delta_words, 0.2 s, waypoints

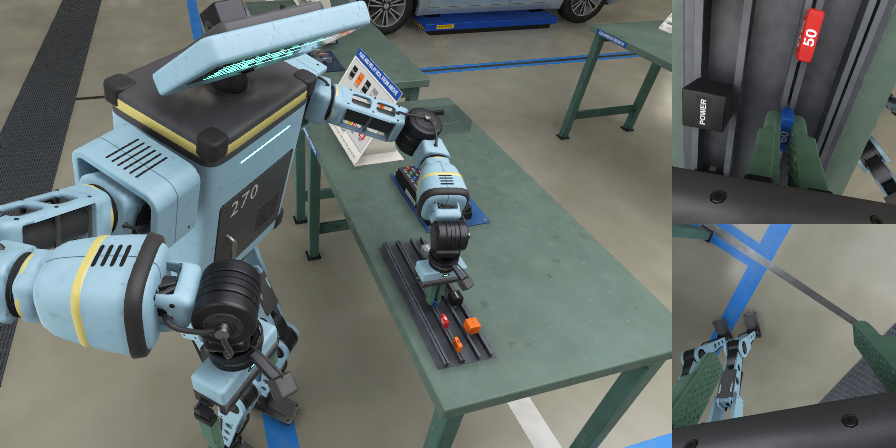R -102 620 361, 0 100 0, -47 0 -88, 110. L 279 915 827, 0 100 -1, -97 0 -26, 8. Base. Camera 952, 2 64 77, 100 -4 0

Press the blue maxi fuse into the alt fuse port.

R right 0 L up 13 close 8 B500500500
